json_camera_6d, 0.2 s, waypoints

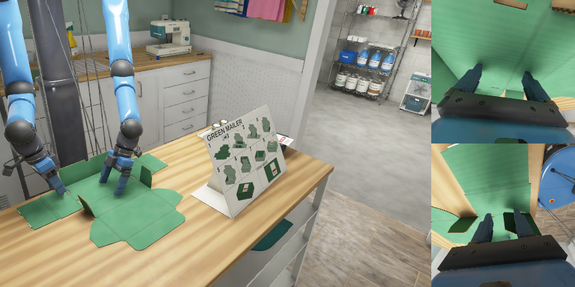R -532 149 1016, 23 82 53, -72 -22 66, 46. L -383 154 1099, -37 92 11, 75 37 -55, 88. Base. Camera 711, 8 -87 -48
{"right": {"position": [-0.532, 0.149, 1.016], "rotation": [-0.651, 0.531, -0.543, -0.723, -0.218, 0.655], "gripper": 0.046}, "left": {"position": [-0.383, 0.154, 1.099], "rotation": [0.547, 0.122, 0.829, 0.751, 0.367, -0.549], "gripper": 0.088}, "base": [0.000, 0.000, 0.000]}

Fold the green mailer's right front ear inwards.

{"right": {"position": [-0.498, 0.144, 1.038], "rotation": [-0.649, 0.546, -0.530, -0.721, -0.220, 0.657], "gripper": 0.046}, "left": {"position": [-0.387, 0.169, 1.110], "rotation": [0.553, 0.117, 0.825, 0.747, 0.370, -0.553], "gripper": 0.088}, "base": [0.000, 0.000, 0.000]}
